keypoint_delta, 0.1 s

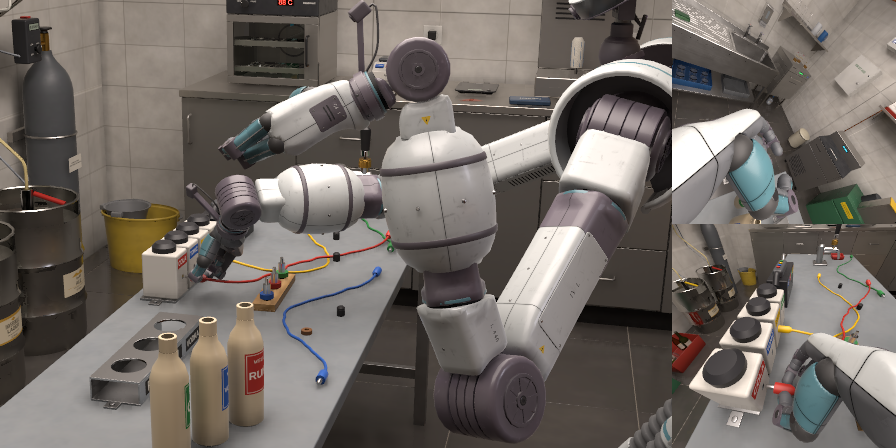R -280 747 2069, -52 86 -5, 32 24 92, 4, tips 25 40 133, 28 72 135, 9 57 78. L -121 282 1341, -71 39 58, 51 -27 81, 20, tips 24 -30 133, 25 -87 135, 9 -54 93. Base. Camera 1586, 0 28 96, 100 -1 0

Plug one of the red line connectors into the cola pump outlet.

R498500500502501503499499495t502509496i501491496m500500500 L500500500498501496502499504t500500500i500500500m500500501 B500500500
